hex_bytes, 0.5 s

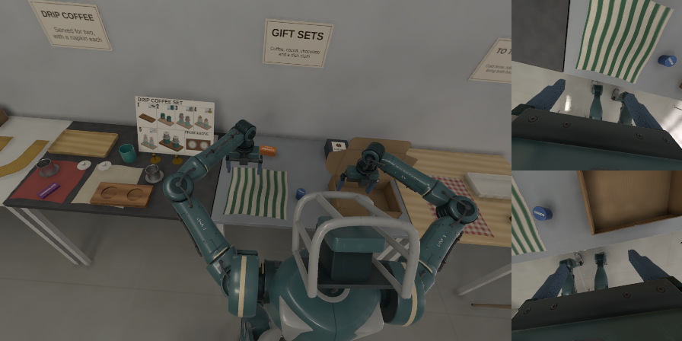R 442 816 637, 0 100 0, 100 0 -4, 110. L -5 786 694, 0 100 0, 100 0 -4, 110. Base. Camera 1058, 4 75 66, 100 -5 0

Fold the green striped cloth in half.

800800800800800800000800800800800800800000A70B967EE
